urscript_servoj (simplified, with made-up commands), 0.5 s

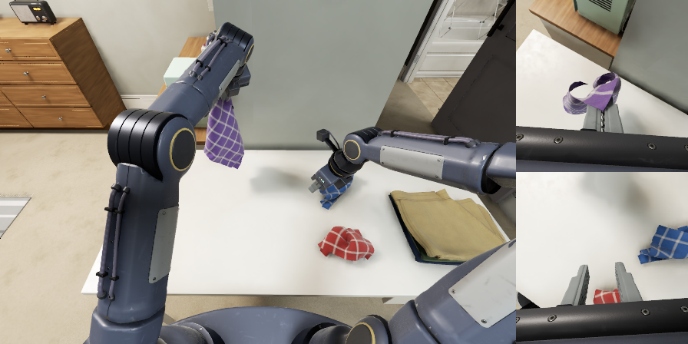R joints 26 23 36 109 -33 42 -13, 480 -176 1030, 26 23 -94, 64 -77 -1, 33. L joints -29 54 -18 40 -27 70 46, 707 102 1184, 49 22 -84, 42 -91 0, 2. Torso joints 566. Base. Head 0 49. Camera 52 -1 1577, 66 0 -75, 0 -100 0
right: servoj([0.4473, 0.4087, 0.6251, 1.8952, -0.5789, 0.7287, -0.2327])
right: rq_move(178)
left: servoj([-0.5130, 0.9339, -0.3226, 0.7007, -0.4705, 1.2160, 0.7957])
left: rq_move(251)
set_torso([0.566])
set_base([0.000, 0.000, 0.0000])
set_head([0.0010, 0.8513])

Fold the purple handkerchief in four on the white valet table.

left: servoj([-0.5128, 0.9334, -0.3222, 0.7014, -0.4705, 1.2152, 0.7944])
left: rq_move(255)
